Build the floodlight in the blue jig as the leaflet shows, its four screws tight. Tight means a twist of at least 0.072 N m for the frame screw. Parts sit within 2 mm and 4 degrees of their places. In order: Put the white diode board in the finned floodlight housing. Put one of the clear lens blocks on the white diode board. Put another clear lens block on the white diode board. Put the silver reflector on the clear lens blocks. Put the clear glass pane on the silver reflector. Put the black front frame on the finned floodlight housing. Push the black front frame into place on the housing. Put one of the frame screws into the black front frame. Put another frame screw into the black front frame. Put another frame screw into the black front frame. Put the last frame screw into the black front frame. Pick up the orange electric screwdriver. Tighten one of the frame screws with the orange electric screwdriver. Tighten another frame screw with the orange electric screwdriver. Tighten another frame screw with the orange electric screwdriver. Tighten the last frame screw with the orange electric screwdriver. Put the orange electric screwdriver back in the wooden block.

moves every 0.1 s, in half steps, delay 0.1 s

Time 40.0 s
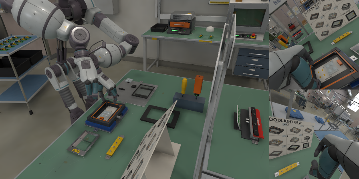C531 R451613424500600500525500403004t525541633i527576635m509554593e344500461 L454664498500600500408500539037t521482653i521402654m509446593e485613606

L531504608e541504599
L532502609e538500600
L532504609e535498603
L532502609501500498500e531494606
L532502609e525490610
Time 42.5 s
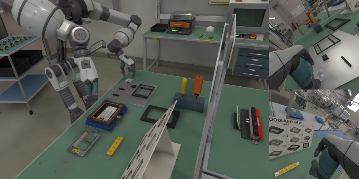C531 R451613424500600499525499403004t525541633i527576635m509554593e344500461 L481673593502600500408502540037t521482653i521402654m509446593e494598712

L500538500e497510501
L502530501e498504499
L500522500e500504500
hold
L498504499500502500500
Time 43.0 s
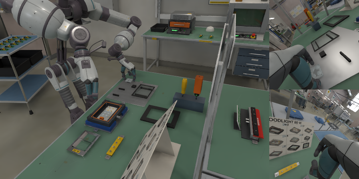C531 R451613424500600499525499403004t525541633i527576635m509554593e344500461 L481681593502600499409502540037t521482653i521402654m509446593e493600711

hold
Lt500497500i500501500
Lt500494500i500505500
Lt500491500i501508500
Lt500491500i501510500
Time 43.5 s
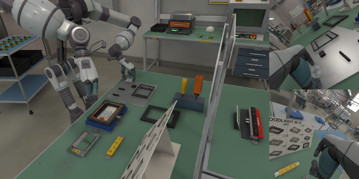C531 R451613424500600500525499403004t525541633i527576635m509554593e344500461 L481681593502600499409502541032t521478653i521405654m509446593e493601711

Lt500498500i500502500m500500499
Lt500497499i500504499m500500496
Lt501496499
Lt501494499i501506499m500500496
Lm500500496
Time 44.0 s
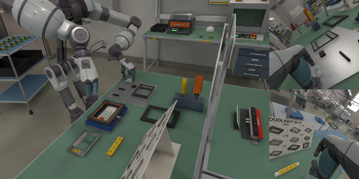C531 R451613424500600500525499403004t525541633i527576635m509554593e344500461 L481681593502600499409502541027t521475653i522409654m509446589e493601711

Lm500500496
Lm500500496
Lm500500496
hold
Lm500499498
